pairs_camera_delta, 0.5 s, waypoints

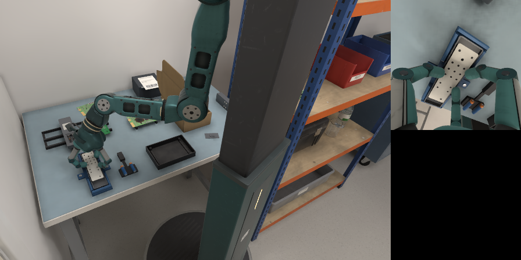R -352 117 938, -9 78 62, 85 -26 45, 42, tips 0 -32 137, 24 14 136, -24 14 136. Base. Camera 1555, 7 -77 -64

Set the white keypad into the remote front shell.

position x=+0 y=+0 z=+1 grip=+8 thumb thumb_x=+0 thumb_y=-2 thumb_z=+3 index index_x=+6 index_y=+4 index_z=+5 middle middle_x=-6 middle_y=+4 middle_z=+5 | base forward=+0 left=+0 turn_left=+0.0
